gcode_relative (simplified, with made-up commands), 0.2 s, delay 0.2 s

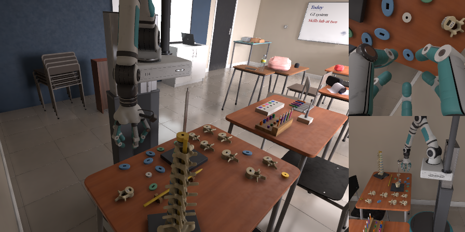R 365 -233 142, 0 1 -100, -39 -92 -1, 56, tips 0 -37 147, 34 -11 146, 21 29 146, -21 29 146, -34 -11 146. Base. Camera 978 -493 574, -72 54 -44, 58 81 5

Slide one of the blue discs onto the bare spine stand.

G91 G1 X-7.0 Y-5.7 Z-29.2 A0.0 B-0.1 C-5.1 S58.1
